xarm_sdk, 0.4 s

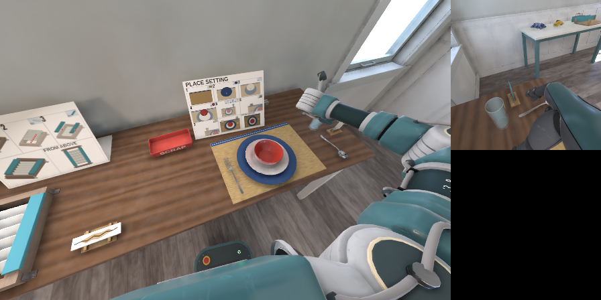R 555 -555 200, 56 -33 -76, -51 -86 0, 96, tips 15 -12 123, 24 106 124, 6 107 126, -10 40 66, -22 39 60. Base. Camera 125 -18 666, 56 -12 -82, -21 -98 0
arm.set_servo_cartesian([555.4, -554.7, 199.7, 179.7, -40.5, -30.2])
arm.set_gripper_position(850)
arm.move_thumb(14.8, -12.3, 122.9)
arm.move_index(23.5, 105.9, 124.2)
arm.move_middle(6.0, 106.6, 125.5)
arm.move_ring(-9.7, 39.9, 65.8)
arm.move_little(-21.7, 39.1, 60.0)
base.move(0.0, 0.0, 0.0)

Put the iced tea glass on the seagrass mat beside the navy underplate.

arm.set_servo_cartesian([555.7, -554.5, 199.7, 179.8, -40.5, -30.2])
arm.set_gripper_position(849)
arm.move_thumb(14.7, -12.7, 123.3)
arm.move_index(23.6, 105.9, 124.3)
arm.move_middle(6.3, 105.9, 125.2)
arm.move_ring(-9.7, 39.7, 66.1)
arm.move_little(-21.5, 39.1, 60.1)
base.move(-28.1, -74.9, 3.6)
